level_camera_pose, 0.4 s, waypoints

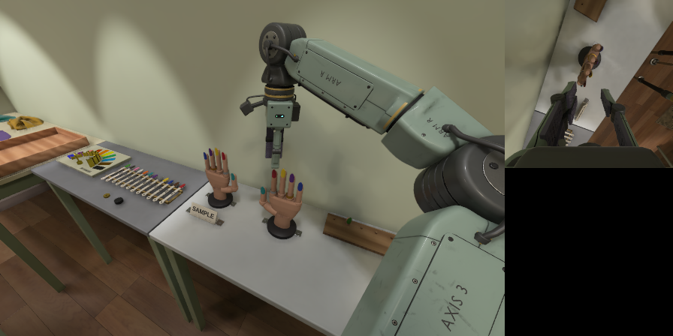R 58 249 442, 0 100 0, -2 0 -100, 41. Base. Camera 1319, 0 54 84, 100 0 0
R514562361500600500498500400041 B500500500

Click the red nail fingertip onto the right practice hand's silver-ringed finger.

R506559345500600500498500400061
